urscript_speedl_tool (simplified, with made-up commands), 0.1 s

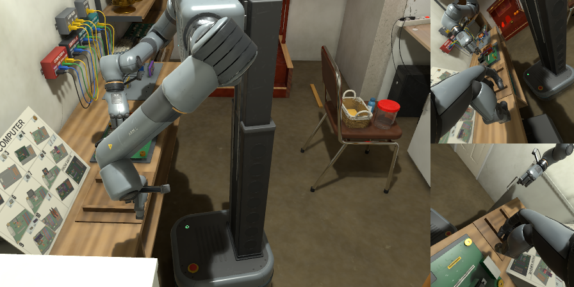R -322 718 1046, -7 100 0, 26 2 -97, 13, tips 17 32 124, 25 62 125, 6 61 125, -13 40 67. L -200 715 674, 0 100 0, 17 0 -99, 16, tips 17 -24 108, 26 -69 109, 6 -44 75, -13 -40 66. Base. Camera 872, 0 60 80, 100 0 0

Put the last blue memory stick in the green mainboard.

right: speedl(in_tool([0.000, 0.000, 0.000, 0.00, 0.00, 0.00]), a=5)
right: rq_move(218)
right: set_thumb([0.000, 0.000, 0.000])
right: set_index([0.000, 0.000, 0.000])
right: set_middle([0.000, 0.000, 0.000])
right: set_ring([0.000, 0.000, 0.000])
left: speedl(in_tool([0.000, 0.000, 0.000, 0.00, 0.00, 0.00]), a=5)
left: rq_move(212)
left: set_thumb([0.000, 0.000, 0.000])
left: set_index([0.000, 0.000, 0.000])
left: set_middle([0.000, 0.000, 0.000])
left: set_ring([0.000, 0.000, 0.000])
set_base([0.000, 0.000, -0.54])
